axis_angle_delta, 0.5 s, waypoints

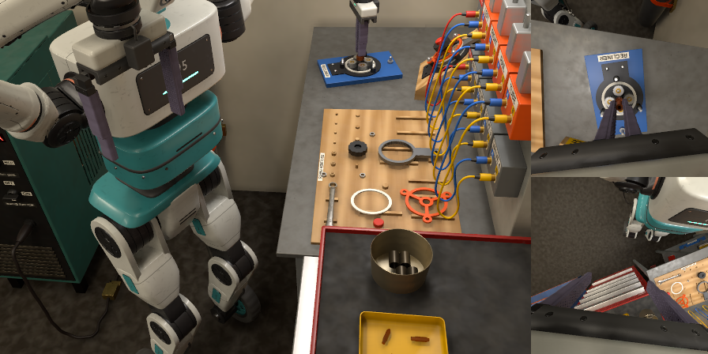R 330 -230 450, 0 0 -100, 0 100 0, 128. L 135 731 76, 0 0 -100, -74 67 0, 15. Base. Camera 944 -630 954, -51 55 -66, 77 63 -7

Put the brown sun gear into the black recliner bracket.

right position: 0.0 0.0 0.0
left position: 0.0 0.0 -1.3; rotation: 0.34 -0.93 -0.14 0.1; gripper: 0.0
